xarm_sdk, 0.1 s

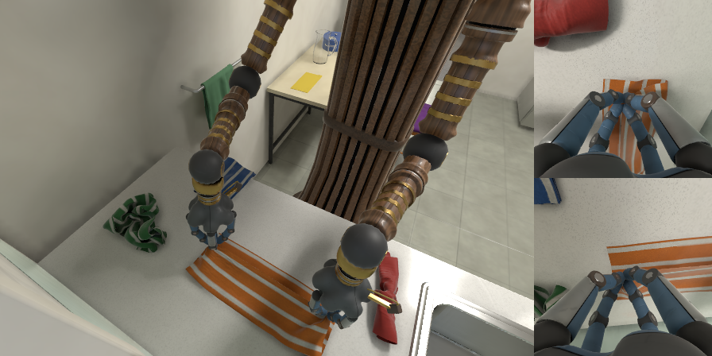R 714 -123 967, 14 3 -99, 70 71 12, 2, tips 0 -7 178, 14 -1 180, 0 14 180, -14 -1 181. L 675 252 964, 14 2 -99, 60 80 10, 1, tips 0 10 179, 11 1 179, 0 -11 179, -13 -4 178. Camera 936 250 1701, -53 -40 -75, -61 79 0
right.set_servo_cartesian([713.7, -122.8, 966.7, 173.1, 4.8, 134.8])
right.set_gripper_position(7)
right.move_thumb(0.0, -7.5, 178.2)
right.move_index(14.4, -1.1, 180.3)
right.move_middle(0.1, 13.8, 179.9)
right.move_ring(-14.1, -1.5, 181.2)
left.set_servo_cartesian([674.8, 252.0, 963.9, 174.3, 5.7, 142.5])
left.set_gripper_position(5)
left.move_thumb(0.0, 10.2, 179.3)
left.move_index(10.5, 1.0, 178.5)
left.move_middle(-0.3, -10.5, 178.5)
left.move_ring(-13.1, -3.9, 178.5)

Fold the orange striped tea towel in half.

right.set_servo_cartesian([709.4, -123.5, 962.1, 174.7, 3.9, 134.9])
right.set_gripper_position(0)
right.move_thumb(0.0, -4.3, 176.3)
right.move_index(4.7, -0.2, 175.2)
right.move_middle(-0.1, 4.8, 175.1)
right.move_ring(-3.0, 0.5, 175.3)
left.set_servo_cartesian([670.0, 251.2, 959.4, 175.4, 4.4, 142.6])
left.set_gripper_position(0)
left.move_thumb(0.0, -6.1, 169.5)
left.move_index(-11.4, -0.2, 164.4)
left.move_middle(0.0, 11.8, 164.3)
left.move_ring(8.3, 0.2, 165.3)
